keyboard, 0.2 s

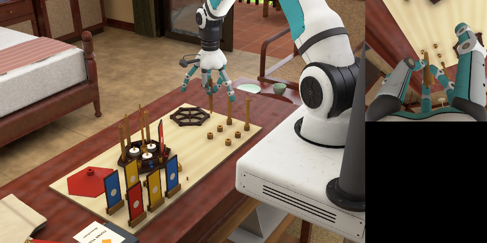R 71 640 1365, 1 100 1, 47 -1 88, 8, tips 0 -11 146, 89 -29 145, 8 11 146, -7 10 146, -89 -29 145. Base. Camera 875, -2 49 87, 100 4 0

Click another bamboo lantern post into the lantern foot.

> a39 r17 s22 x8
